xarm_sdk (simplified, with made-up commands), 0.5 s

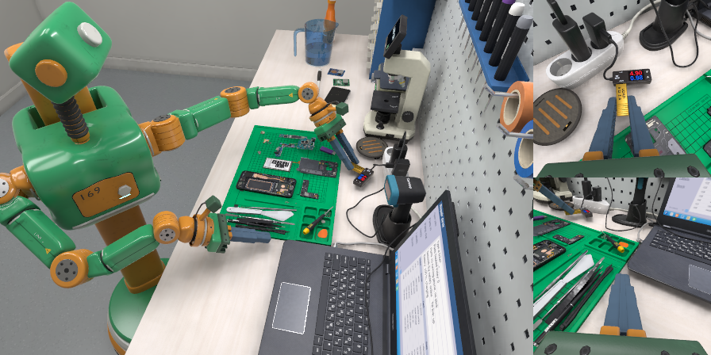R 374 271 792, 31 84 -44, 94 -35 0, 0. L 294 609 791, 67 20 -72, 28 -96 0, 17. Camera 833 9 1514, -61 36 -70, 54 84 -3
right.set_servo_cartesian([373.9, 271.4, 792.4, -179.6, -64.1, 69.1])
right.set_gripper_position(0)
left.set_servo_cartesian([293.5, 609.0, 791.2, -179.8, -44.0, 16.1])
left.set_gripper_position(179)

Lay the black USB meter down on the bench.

right.set_servo_cartesian([374.0, 271.2, 792.3, -179.6, -64.2, 69.1])
left.set_servo_cartesian([292.6, 605.5, 791.5, -179.5, -44.4, 11.5])
left.set_gripper_position(0)
